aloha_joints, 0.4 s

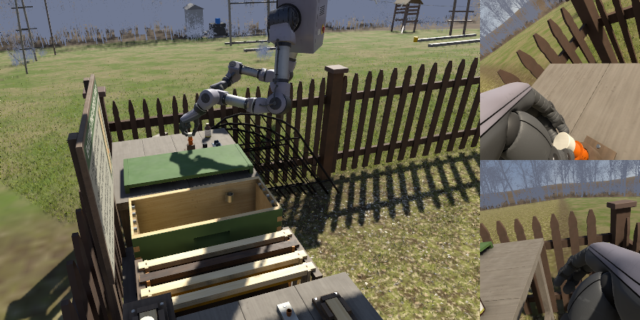R joints 10 -6 89 48 -71 -14, 498 -37 127, -19 68 -71, 92 37 11, 48, tips 15 15 124, 23 79 125, 5 78 125, -11 40 66, -27 37 60. L joints -12 20 107 8 -57 19, 431 386 99, 3 1 -100, -98 -17 -3, 16, tips 15 -32 124, 22 -64 125, 5 -62 125, -12 -43 55, -28 -40 51. Torso joints 606. Base. Camera -385 1759 783, 33 -82 -47, -93 -37 -1
[-0.203, 0.352, 1.860, 0.143, -0.989, 0.324, 0.17, 0.015, -0.032, 0.124, 0.022, -0.064, 0.125, 0.005, -0.062, 0.125, -0.012, -0.043, 0.055, -0.028, -0.040, 0.051, 0.167, -0.112, 1.558, 0.830, -1.246, -0.241, 0.50, 0.015, 0.015, 0.124, 0.023, 0.079, 0.125, 0.005, 0.078, 0.125, -0.011, 0.040, 0.066, -0.027, 0.037, 0.060, 0.606, 0.000, 0.000, 0.000]

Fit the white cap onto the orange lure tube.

[-0.202, 0.347, 1.848, 0.141, -0.977, 0.321, 0.03, 0.016, -0.036, 0.122, 0.022, -0.061, 0.124, 0.005, -0.061, 0.124, -0.012, -0.043, 0.056, -0.028, -0.040, 0.051, 0.168, -0.112, 1.558, 0.830, -1.246, -0.241, 0.50, 0.015, 0.015, 0.124, 0.023, 0.079, 0.125, 0.005, 0.079, 0.125, -0.011, 0.040, 0.066, -0.027, 0.037, 0.060, 0.606, 0.000, 0.000, 0.000]
